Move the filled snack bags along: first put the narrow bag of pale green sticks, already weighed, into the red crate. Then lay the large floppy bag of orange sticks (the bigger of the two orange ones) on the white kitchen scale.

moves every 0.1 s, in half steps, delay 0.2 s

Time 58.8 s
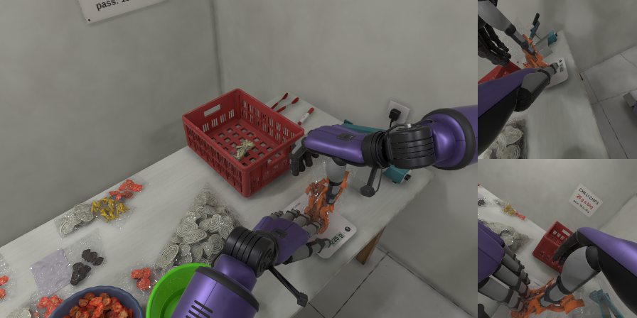C546 R542680411479596516435474572108t517484716i536618719m507618719r478614712l452617691e702622399 L521725356497600496442495419047t597318630i546255677m506234681r469246670l431289654e445662228

Li497502502m502506506
Li497500500m502505505
Li497500500m502505505
Li497500499m501505505
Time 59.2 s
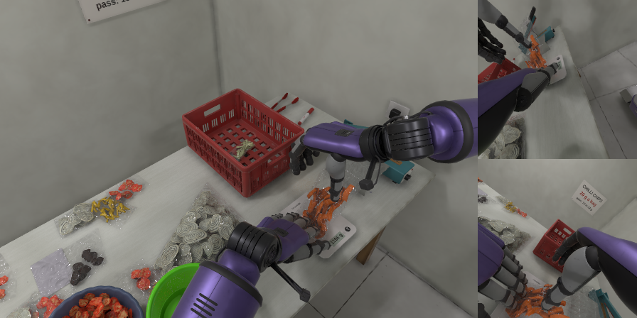C546 R542680411482598513434478572109t516483716i536618719m507618719r478614712l452617691e700621400 L521724356495600494442492419048t597318630i546254675m507233680r469246670l431289654e446661230

Li497499499
Li497499499m501505506
Lm502505506
Li497500500
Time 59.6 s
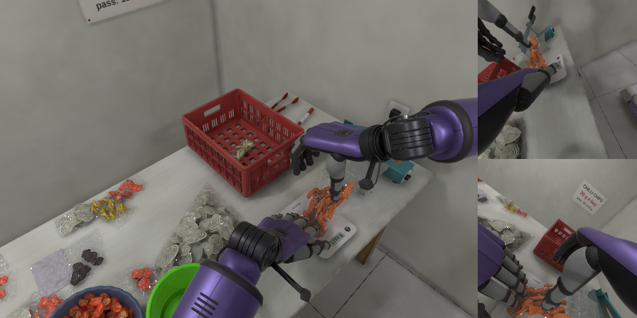C546 R542680411483598513434478572109t516483716i536618719m507618719r478614712l452617691e700621400 L521725356495600494442492419051t597318630i547251671m507231678r469246670l431289654e446661230

hold
Lm501507508
Li497501501
hold
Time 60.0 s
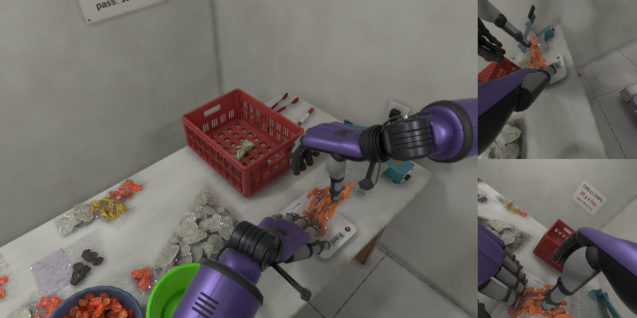C546 R542680411483598513434478572109t516483716i536618719m507618719r478614712l452617691e700621400 L521725356495600493442492419052t597318630i547250670m508231677r469246670l431289654e446661230

Li497501501r500501501
hold
hold
Lm501508508
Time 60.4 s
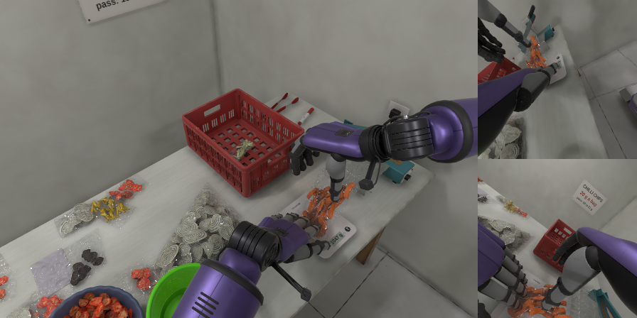C546 R542680411482598513434478572109t516483716i536618719m507618719r478614712l452617691e700621400 L521725356495600493442492419052t597318630i547249670m508231678r469247671l431289654e446661230

hold
Li497500501m501507508
hold
hold
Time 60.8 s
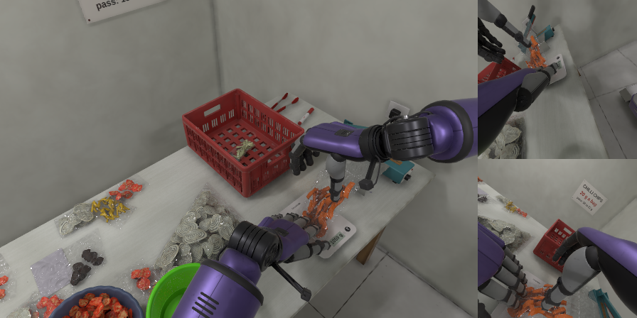C546 R542680411482598513434478572109t516483716i536618719m507618719r478614712l452617691e700621400 L521725356495600493442492419052t597318630i547249669m508231678r469247671l431289654e446661230

Lr500499500
Li497502501m502508509
hold
Lr500499498
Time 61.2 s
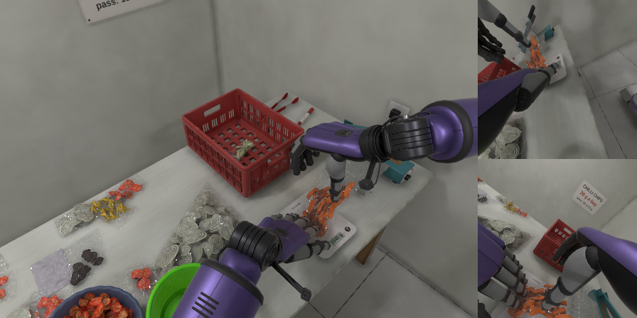C546 R542680411482598513434478572109t516483716i536618719m507618719r478614712l452617691e700621400 L521725356495600493442492419052t597318630i547249670m508231678r469246670l431289654e446661230

Lr500501499
Lr500500499
hold
Lr500500501
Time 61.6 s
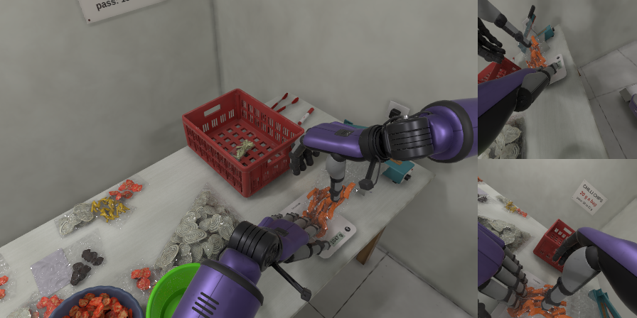C546 R542680411482598513434478572109t516483716i536618719m507618719r478614712l452617691e700621400 L521725356495600493442492419051t597318630i547249669m508231678r469246670l431289654e446661230

Lm501508508
hold
Lm501508508
hold
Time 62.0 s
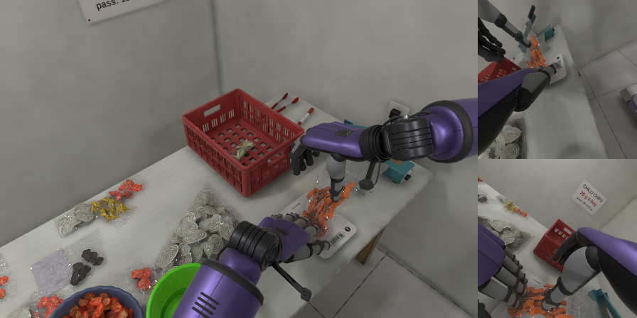C546 R542680411482598513434478572109t516483716i536618719m507618719r478614712l452617691e700621400 L521725356495600493442492419051t597318630i547249669m508232679r469246671l431289654e446661230

hold
Lm501507508
Li497501502
hold
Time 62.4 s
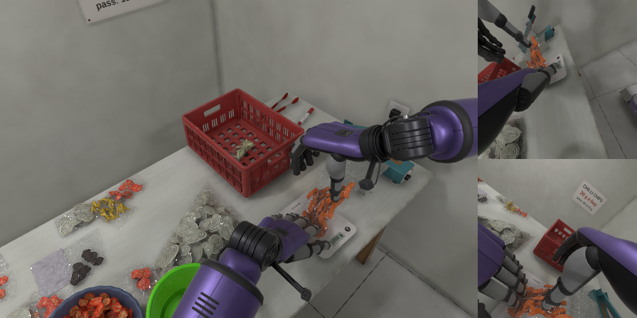C546 R542680411482598513434478572109t516483716i536618719m507618719r478614712l452617691e700621400 L521725356495600493442492419051t597318630i547249669m508232678r469246671l431289654e446661230

hold
hold
hold
hold
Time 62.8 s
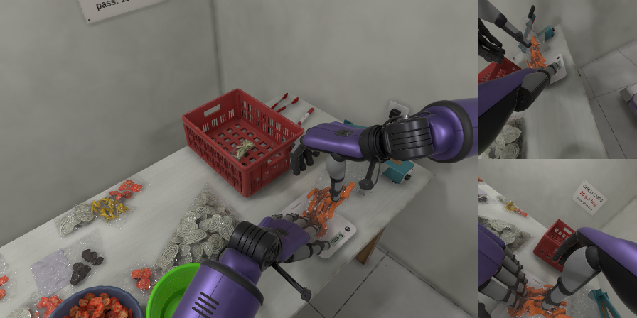C546 R542680411482598513434478572109t516483716i536618719m507618719r478614712l452617691e700621400 L521725356495600493442492419051t597318630i547249669m508232678r469246671l431289654e446661230

hold
hold
hold
hold
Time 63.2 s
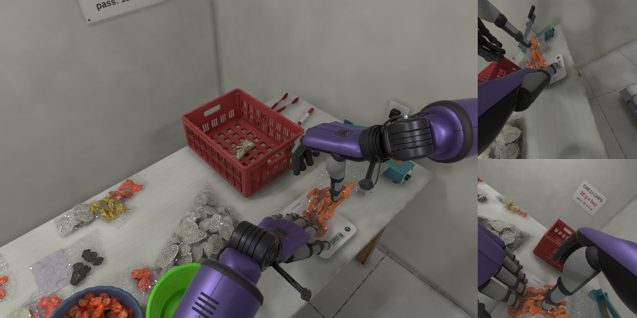C546 R542680411482598513434478572109t516483716i536618719m507618719r478614712l452617691e700621400 L521725356495600493442492419051t597318630i547249669m508232678r469246671l431289654e446661230

hold
hold
hold
Li496501501
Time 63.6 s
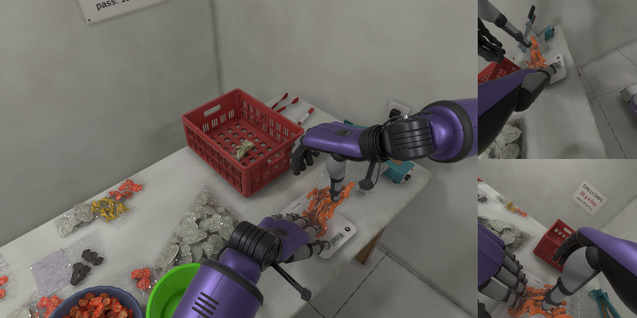C546 R542680411482598513434478572109t516483716i536618719m507618719r478614712l452617691e700621400 L521725356495600493442492419051t597318630i547249669m508232678r469246671l431289654e446661230

hold
hold
hold
Li497501502
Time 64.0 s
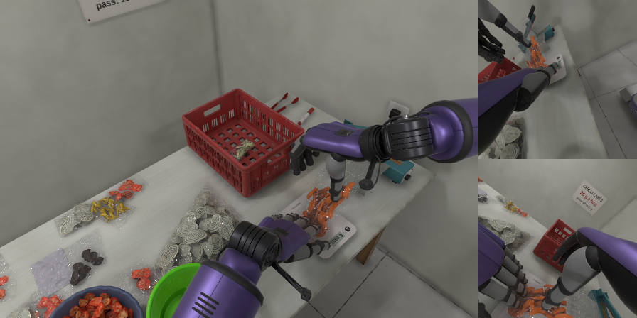C546 R542680411482598513434478572109t516483716i536618719m507618719r478614712l452617691e700621400 L521725356495600493442492419051t597318630i546249669m508232678r469246671l431289654e446661230

hold
Li498502502
hold
hold
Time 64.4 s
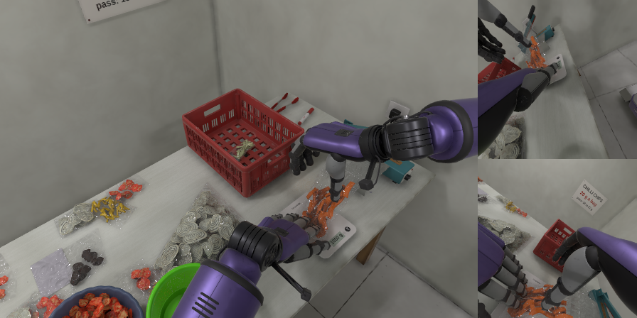C546 R542680411482598513434478572109t516483716i536618719m507618719r478614712l452617691e700621400 L521725356495600493442492419051t597318630i546249670m507232678r469246671l431289654e446661230

hold
R501490499501500501500 L496502496
R501480499 L494494495
R501472499503500503500 L494490495
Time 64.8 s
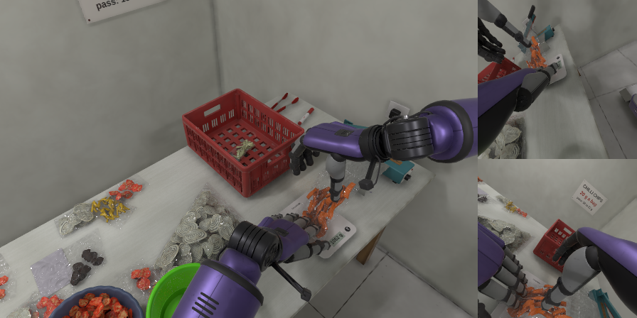C546 R542680411482597514434478572109t516483716i536618719m507618719r478614712l452617691e700621400 L521724356495600493442492419051t597318630i547249670m508232678r469246671l431289654e446661230

R501468496504500504500 L493488493i498501501
R503464497504500504500 L488488492
R503460497504500504500 L485490489i499500500m501505506e499482516
R503462497504500504500 L482496487i499499499m501504505e498484509
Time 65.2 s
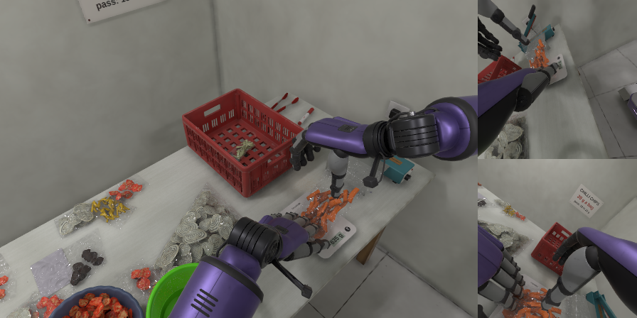C546 R542672411479596517435473571109t516483716i536618719m507618719r478614712l452617691e701620400 L519721355493599491443489419049t597318630i546250671m508234682r469246671l431289654e445659231

R503470497504500504500 L478498485m500503503
R501476499 L477498484
R501482496 L478498483i500499499m500502502
R500490497500500500500 L480496484m500501501
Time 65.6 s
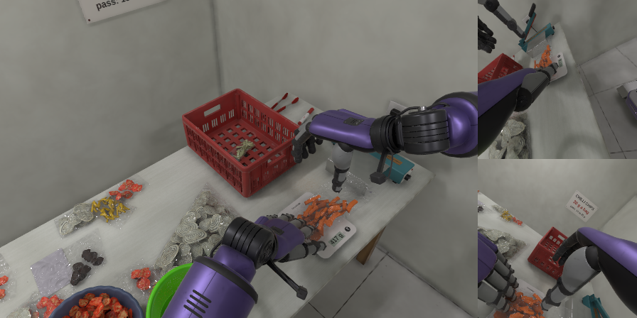C546 R542666411477595519436470570109t516483716i536618719m507618719r478614712l452617691e703618399 L515720352493599491443488419050t597318630i546250670m508235682r469246671l431289654e442657229

L481492485m500501501
R501498499 L487482491m499501501
L493470493m499500500
L497456494i501500500
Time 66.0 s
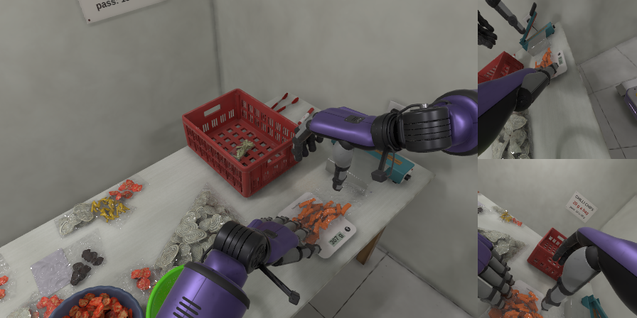C546 R542665411477595519436470570109t516483716i536618719m507618719r478614712l452617691e703618400 L511718350493599490443488418050t597318630i546249669m508234681r469246671l431289654e440656226

L498442493m499499499
L498422487m500499498
L495408479m500498498
L489400468
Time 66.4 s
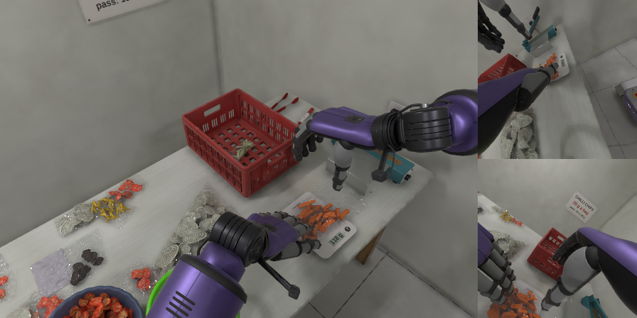C546 R542665411477595519436470570109t516483716i536618719m507618719r478614712l452617691e703618400 L511707348492599489444487418051t597318630i547249669m507233680r469246671l431289654e437651227

L484408458m500499499e476456494
L481426461
L482450470
L488474484
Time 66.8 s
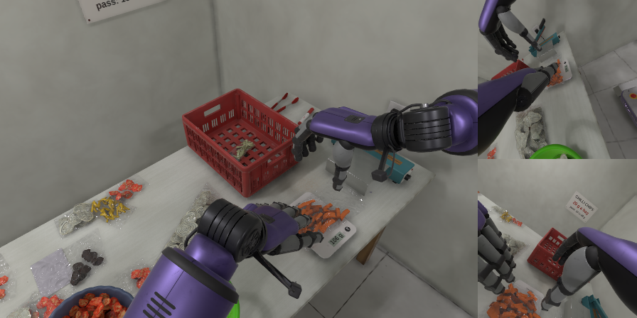C546 R542665411477595519436470570109t516483716i536618719m507618719r478614712l452617691e703617400 L507688341492599491444488418052t597318630i547249669m508232678r469246671l431289654e431642223

hold
hold
hold
hold
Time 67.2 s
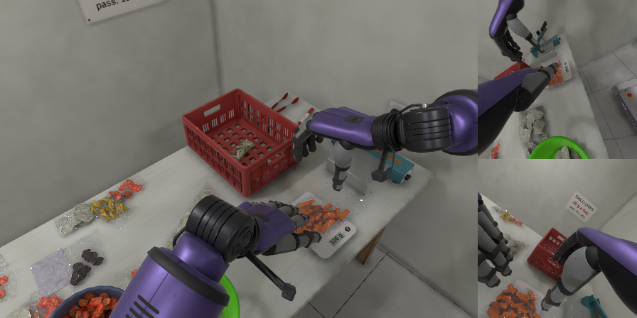C546 R542665411477595519436470570109t516483716i536618719m507618719r478614712l452617691e703618400 L506685339492599489444487418052t597318630i547249669m508232678r469246671l431289654e430640223

hold
L503498497
L503496497
hold
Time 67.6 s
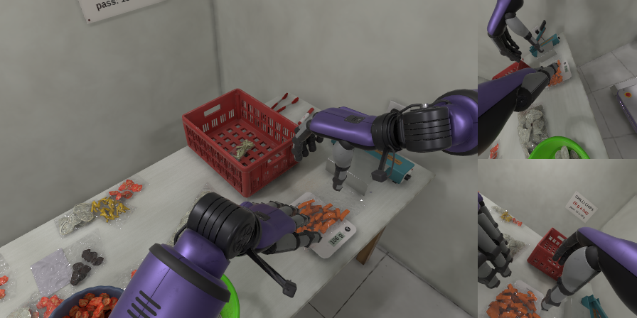C546 R542665411477595519436470570109t516483716i536618719m507618719r478614712l452617691e703617400 L506685339492599489444486418052t597318630i547249669m508232678r469246671l431289654e430640223

hold
hold
hold
hold
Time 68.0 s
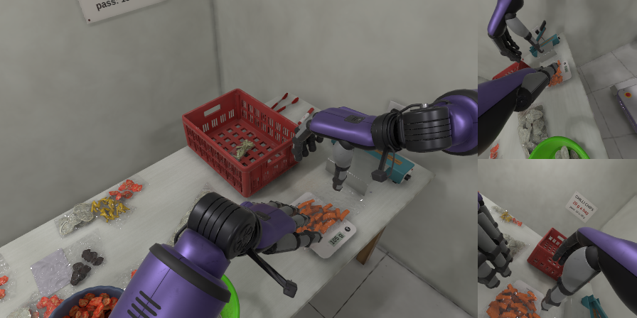C546 R542665411477595519436470570109t516483716i536618719m507618719r478614712l452617691e703617400 L506685339492599489444486418052t597318630i547249669m508232678r469246671l431289654e430640223

hold
hold
hold
hold
hold
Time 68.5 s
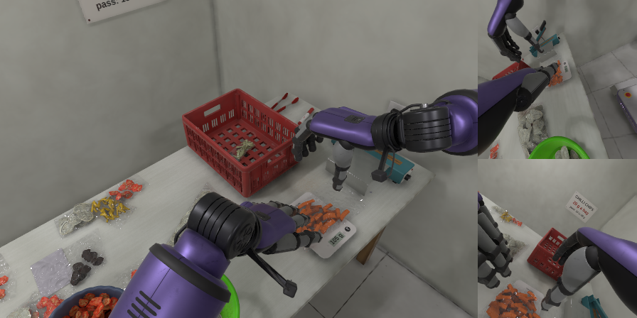C546 R542665411477595519436470570109t516483716i536618719m507618719r478614712l452617691e703617400 L506685339492599489444486418052t597318630i547249669m508232678r469246671l431289654e430640223

hold
hold
hold
hold
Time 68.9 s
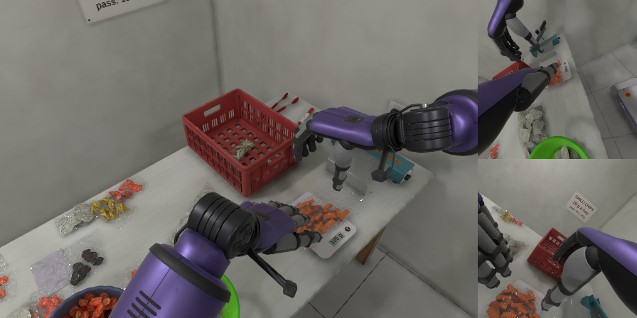C546 R542665411477595519436470570109t516483716i536618719m507618719r478614712l452617691e703617400 L506685339492599489444486418052t597318630i547249669m508232678r469246671l431289654e430640223

hold
hold
hold
